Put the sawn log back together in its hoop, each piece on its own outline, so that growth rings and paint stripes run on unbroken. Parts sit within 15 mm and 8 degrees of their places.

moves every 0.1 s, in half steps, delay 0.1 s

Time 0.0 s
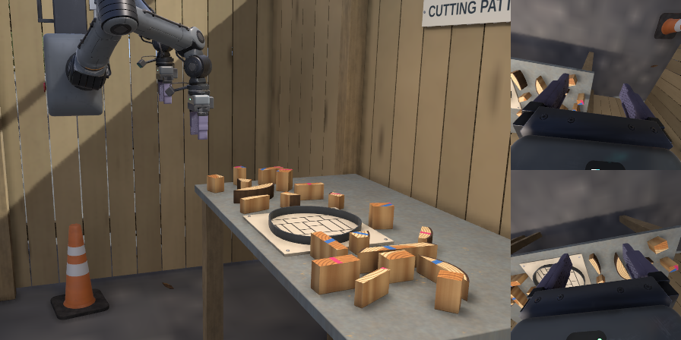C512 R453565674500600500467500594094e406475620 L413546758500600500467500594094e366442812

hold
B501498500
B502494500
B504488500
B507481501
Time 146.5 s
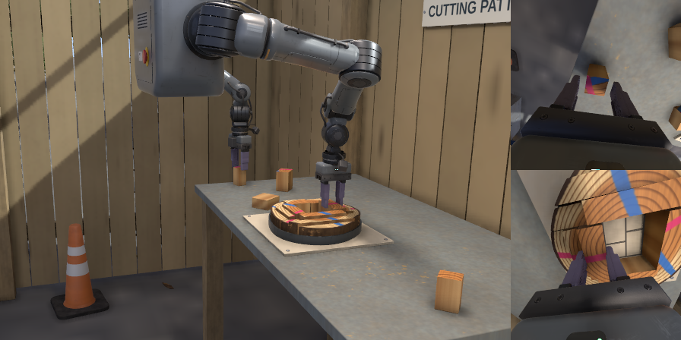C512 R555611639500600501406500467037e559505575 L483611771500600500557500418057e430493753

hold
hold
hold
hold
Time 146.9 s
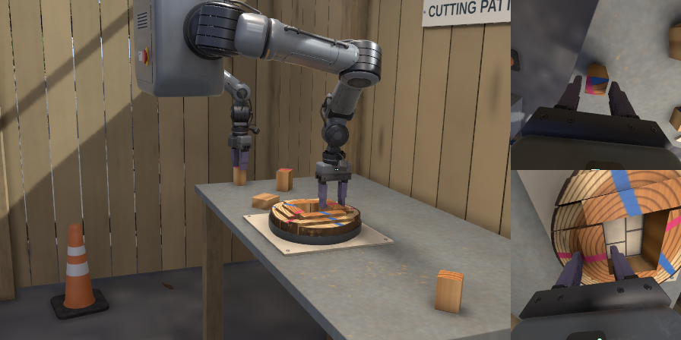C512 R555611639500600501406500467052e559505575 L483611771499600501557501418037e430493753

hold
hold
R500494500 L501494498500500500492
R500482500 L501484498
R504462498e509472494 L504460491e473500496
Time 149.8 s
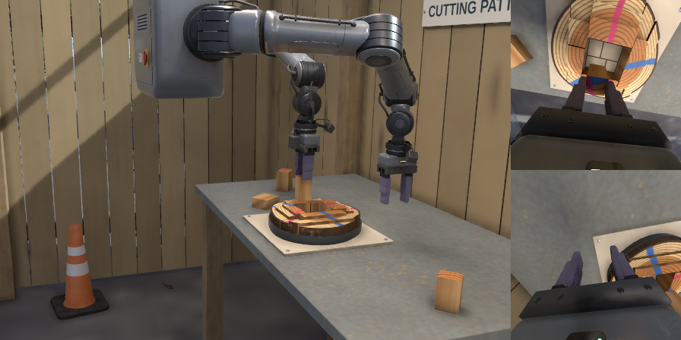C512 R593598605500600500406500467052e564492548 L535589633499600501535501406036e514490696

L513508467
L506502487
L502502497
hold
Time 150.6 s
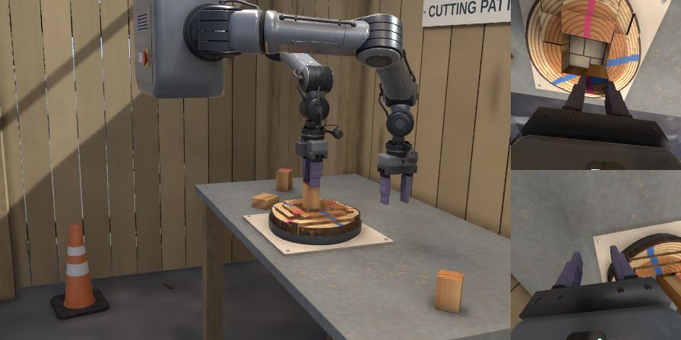C512 R593598605499600500406500467052e564492548 L538591624500600500534500406036e517493688

L500526500502500501500
L501530503
L500538500
L498546499
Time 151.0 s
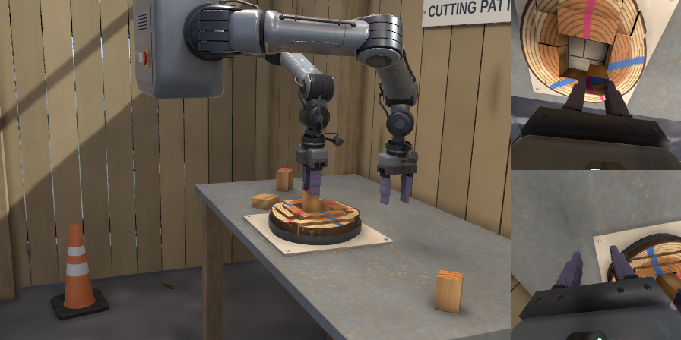C512 R593598605500600500406500467052e564492548 L538599624499600502533502406036e517497685

L498548499
L499546497
L498532496
L498520496
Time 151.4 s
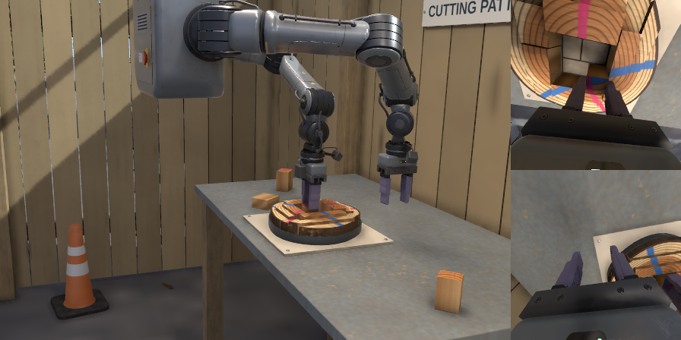C512 R593598605499600500406500467052e564492548 L538608624499600502533502406036e516502683

L501510498
L500508500
hold
hold
R500500500500500500510 L500508500500500500520
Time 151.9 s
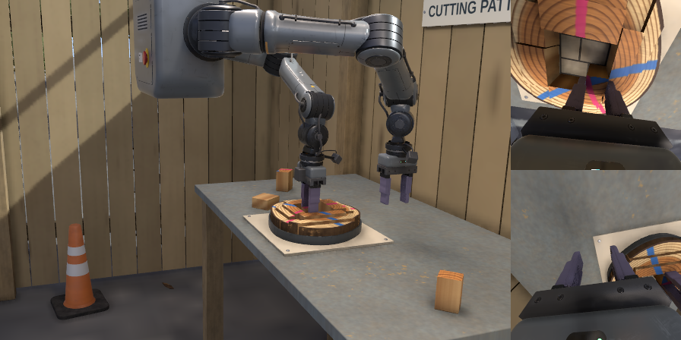C512 R593598605500600500406500467052e564492548 L537609624499600502533502406036e516504683

hold
hold
hold
hold
L499506497
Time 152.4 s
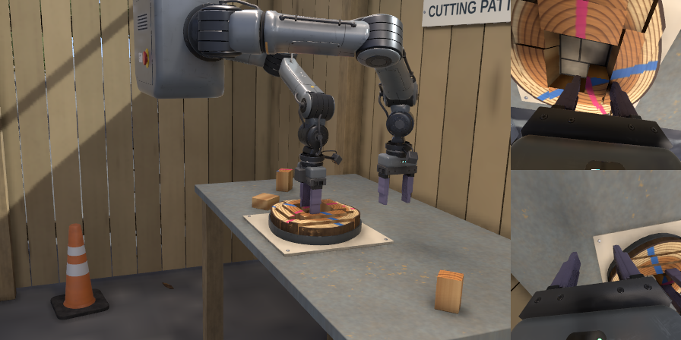C512 R593598606499600500406500467062e564492548 L538610624499600501533502406056e516504683

R501498496 L499498497
R502500489 L499486497
R506500473500494500500 L496474502500498500500
R515500450500486500500 L491468513500492500500
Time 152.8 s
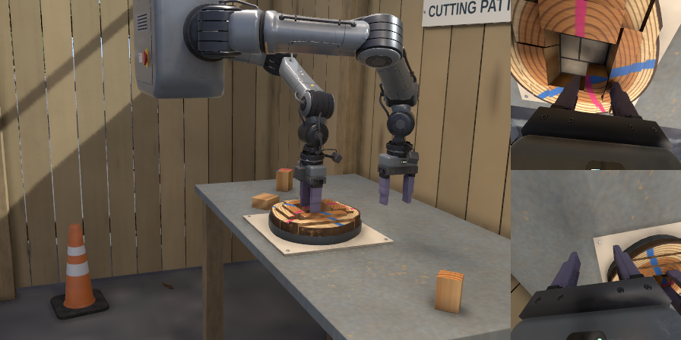C512 R594598603500600500406500465062e563492546 L537607624499600501534501406056e516503684

R523500424500480500500 L479474534500482500500e495480540
R529500397500474500500 L462488556500470500500
R532500382500470500500 L446498579502458501500
R533500377500468500500e481480432 L435500596500450500500
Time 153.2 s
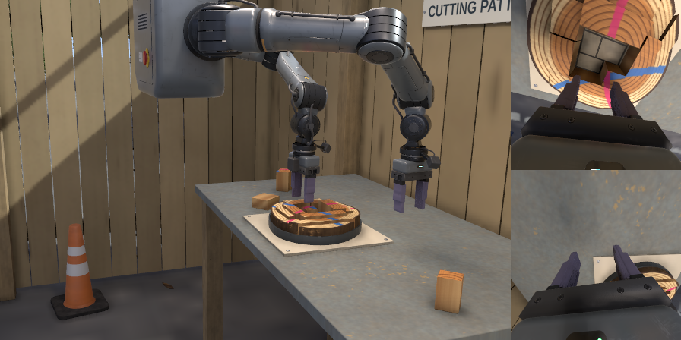C512 R600598581500600500415500448062e561489532 L529603636499600501554502416056e513501697

R534500376500468500500e479488435 L429500604501444498500
R536500377500468500500e478504437 L426500609502442501500
R534502373498468499500e477510441 L427500607500442500500
R535500374500468500500e475510451 L428500608500442500500
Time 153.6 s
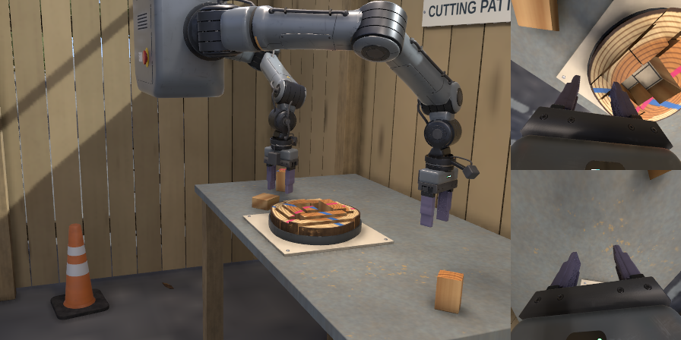C512 R608598553500600500430500429062e556489518 L513603659500600501585501447056e498501722

R536502377500468500500e478516461 L427500607500442500500
R535504378498470499500e485516473 L427500607500442500500
R530512389498472499500 L427500607500442500500
R527522407500476500500 L431500605500444500500
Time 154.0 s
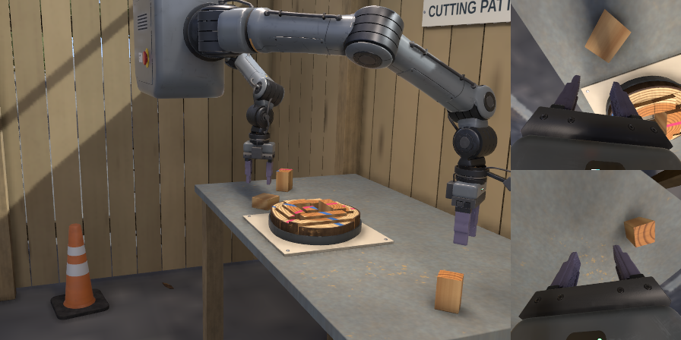C512 R615599527500600500448500415062e553492512 L497603683500600501599500489056e473500743

R521522434500482500500e500526507 L436502594500450500500e370482552
R512512462498490499500 L447500578500458500500
R504504483498496499500 L464500553500470500500
R503502495 L480500530500484500500
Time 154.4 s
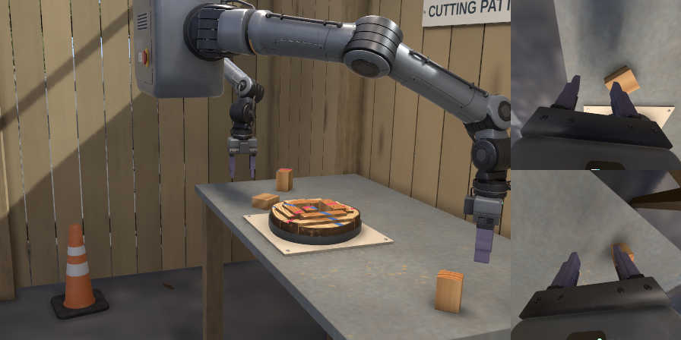C512 R618602517500600500456500410062e553496513 L486603699500600500598500519056e452497751

L492500512
L499500504
hold
hold
hold
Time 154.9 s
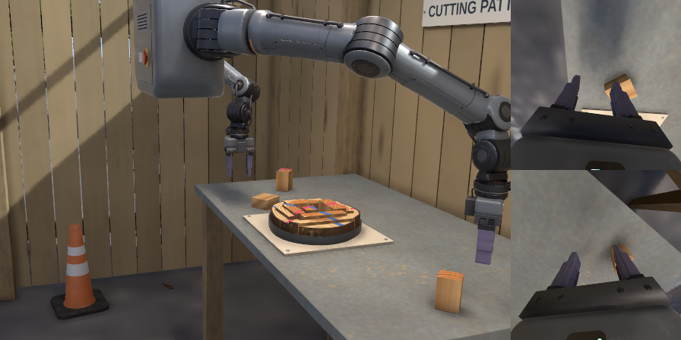C512 R618602517500600500456500410062e553496513 L484603702500600500597500523056e445496752

L500500500500498500500 B496500500
B483501500
B468502499
B459503499
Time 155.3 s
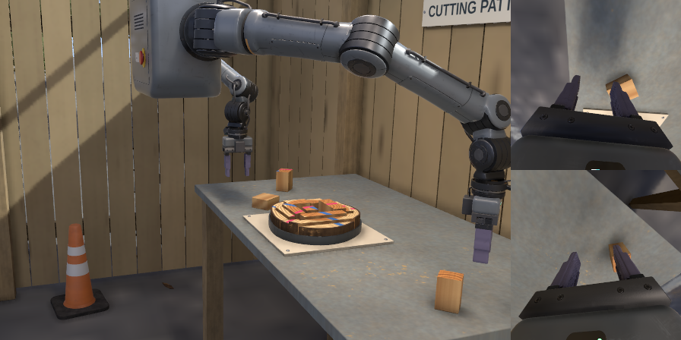C512 R612602515500600500456500410062e546496511 L478603700500600500597500524056e439496750

B459503499
B469502500
B486501500
hold
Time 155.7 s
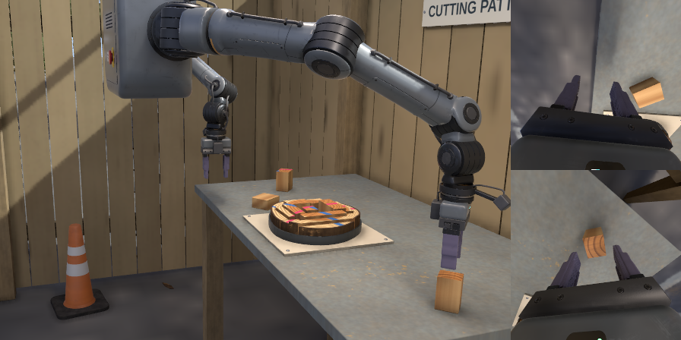C512 R598603510500600500456500410062e534496507 L464603695500600500597500524056e427496747

hold
hold
hold
hold
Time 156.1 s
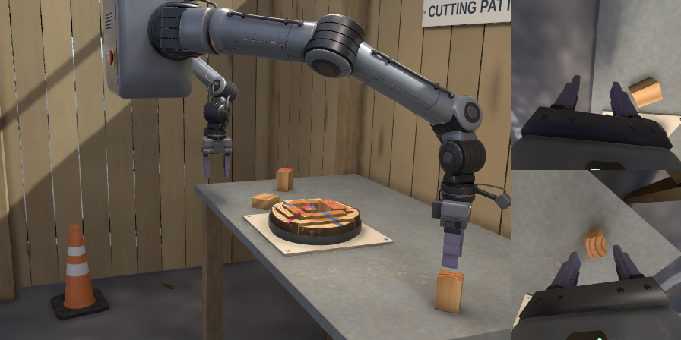C512 R599602510500600500456500410062e534496507 L465603696500600500597500524056e427496746

hold
L506496499500504500500
L511492498500512500500
L531492494500528500500
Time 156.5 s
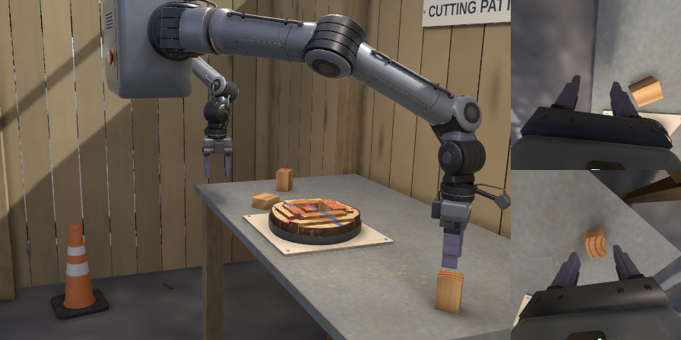C512 R599602510500600500456500410062e534496507 L467602695500600500598500520056e428496746

L552494492500546500500
L575496486500568500500
L589498483500582500500e587492475
L596500481500590500500e592488468
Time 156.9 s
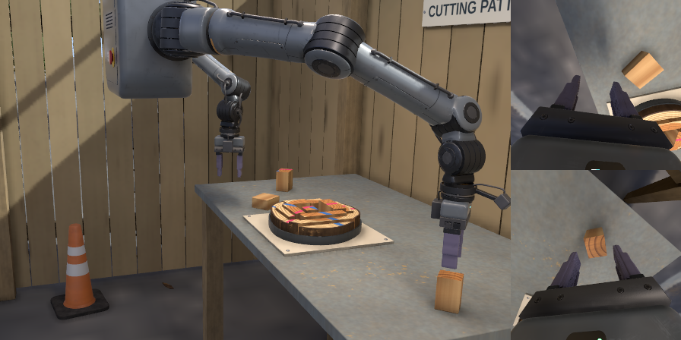C512 R599602510500600500456500410062e534496507 L482601693500600500596500472056e443495743

L597500482500592500500e589488462
L595500482500588500500e579486462
L586500484500580500500
L567500487500564500500
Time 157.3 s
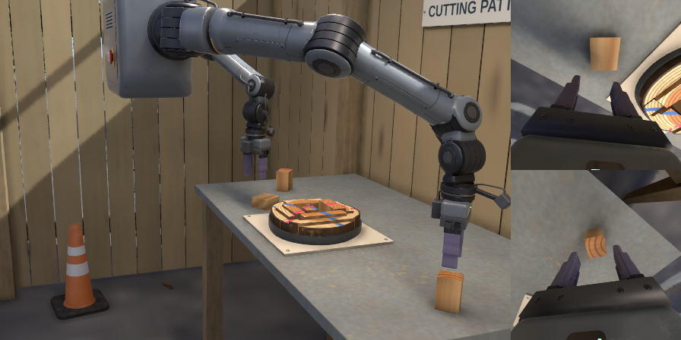C512 R599602510500600500456500410062e534496507 L503601689500600501558501418056e461492734

L546498490498544499500
L522498496498524499500
L508500498
hold
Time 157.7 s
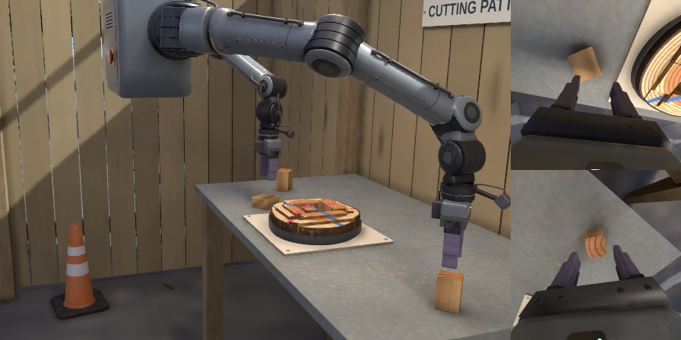C512 R599602510500600500456500410062e534496507 L509601687500600500539500408056e465492731

L500500500500500500500
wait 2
L494500501500496500500
L485500504500488500500
L462500510500472500500
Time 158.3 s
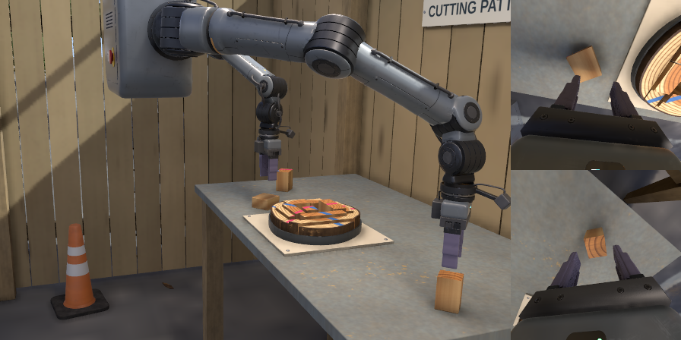C512 R599602510500600500456500410062e534496507 L508601688500600500541500409056e464492732

L435500516500454500500
L407502523500434500500
L384502528500418500500e404508545
L376500529500412500500e391504542
